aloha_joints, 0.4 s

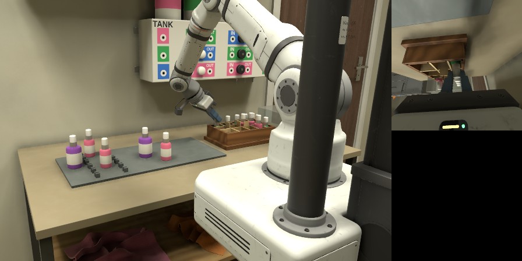R joints 4 52 88 -59 56 129, 663 -197 92, -1 -72 -70, 100 -1 0, 17. Torso joints 496. Base. Camera -368 515 382, 83 -50 -26, -51 -86 2
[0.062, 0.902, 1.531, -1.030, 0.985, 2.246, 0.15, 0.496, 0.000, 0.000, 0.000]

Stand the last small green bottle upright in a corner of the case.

[0.065, 0.895, 1.534, -1.030, 0.985, 2.242, 0.00, 0.496, 0.000, 0.000, 0.000]
